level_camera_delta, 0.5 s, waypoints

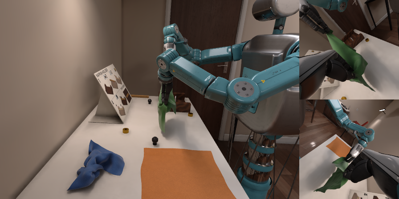R 115 144 984, 0 100 0, -14 0 -99, 0, tips 16 38 124, 17 50 125, 4 47 125. L 87 263 826, 0 100 0, 1 0 -100, 0, tips 14 -38 125, 18 -51 126, 4 -52 125. Base. Camera 436, 1 30 95, 100 -4 0

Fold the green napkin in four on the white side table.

R499501501500500500501t501515494i503487495m501497498 L500500500t503479492i501514494m500506497
